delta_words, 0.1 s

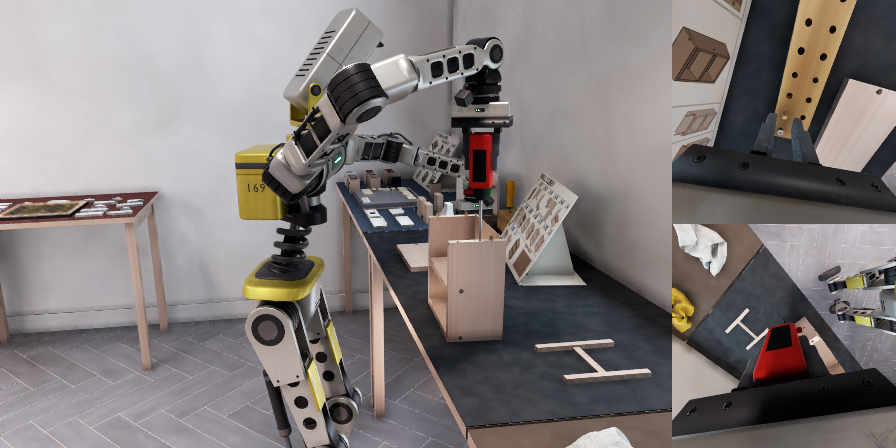R 282 193 1173, 1 100 -1, -91 1 41, 42. L 433 547 1881, 0 100 0, -99 0 -10, 22. Base. Camera 1432, -1 25 97, 100 3 0

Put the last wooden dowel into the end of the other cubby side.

R up 1 close 10 L left 1 down 15 away 1 B500500500
